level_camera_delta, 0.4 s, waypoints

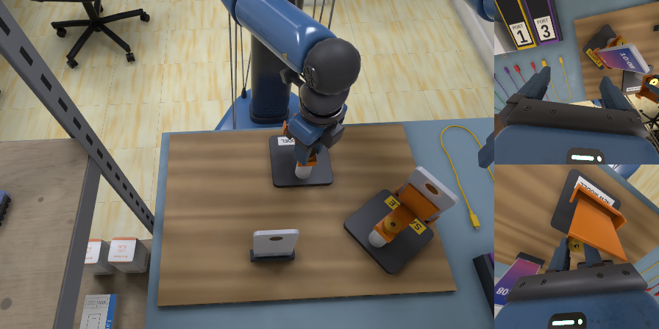R 112 568 346, 0 100 0, 74 0 67, 29. L 387 423 233, -2 99 -10, -95 2 31, 94. Base. Camera 1509, -1 87 49, 100 1 0

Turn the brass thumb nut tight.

R500500501500602500492 L500500500 B500500500
